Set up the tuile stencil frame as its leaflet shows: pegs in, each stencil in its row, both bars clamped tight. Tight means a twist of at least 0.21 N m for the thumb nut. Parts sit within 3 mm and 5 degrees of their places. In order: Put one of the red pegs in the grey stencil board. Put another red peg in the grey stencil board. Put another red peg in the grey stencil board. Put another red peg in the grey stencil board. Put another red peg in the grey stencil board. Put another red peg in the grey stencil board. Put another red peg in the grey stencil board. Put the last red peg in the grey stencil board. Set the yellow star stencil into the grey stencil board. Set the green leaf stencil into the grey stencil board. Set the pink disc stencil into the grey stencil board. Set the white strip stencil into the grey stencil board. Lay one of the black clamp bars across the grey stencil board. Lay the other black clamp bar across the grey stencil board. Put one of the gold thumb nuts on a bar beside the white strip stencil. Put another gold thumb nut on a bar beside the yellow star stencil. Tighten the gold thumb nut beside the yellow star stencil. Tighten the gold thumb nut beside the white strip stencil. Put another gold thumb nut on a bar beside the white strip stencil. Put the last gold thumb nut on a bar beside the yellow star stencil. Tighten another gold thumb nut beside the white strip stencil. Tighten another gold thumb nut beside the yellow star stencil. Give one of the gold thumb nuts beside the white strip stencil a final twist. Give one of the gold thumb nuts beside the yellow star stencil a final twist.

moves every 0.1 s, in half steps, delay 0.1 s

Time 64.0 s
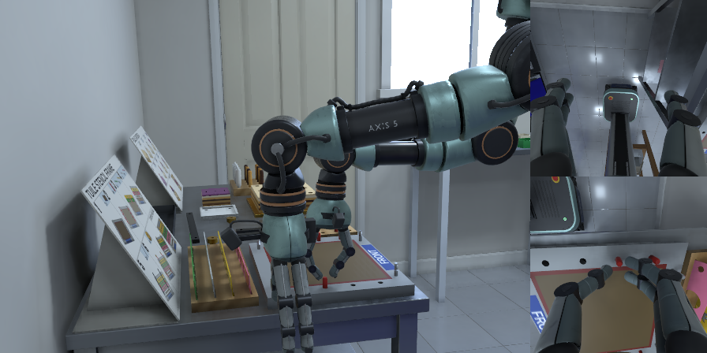C511 R528590494492599492402490485016t500483645i512517647m488516647e612530508 L504575412500600500487500599126t500575645i512426647m488426647e580494400

R510450544502498498500
R514470571
R517486597502500498500
R520494615502500498500
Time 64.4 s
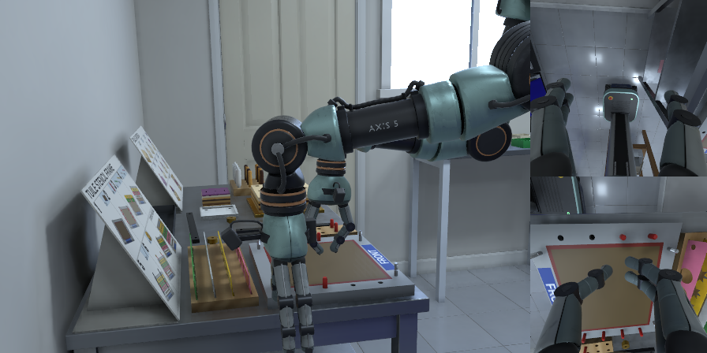C511 R530582505492599493402491484016t500483645i512517647m488516646e613529517 L504575412500600500487500599126t500575645i512426647m488426647e580494400

R522498621502500496500
R524498627502500496500
R524498627502500498500
R524498623502500498500
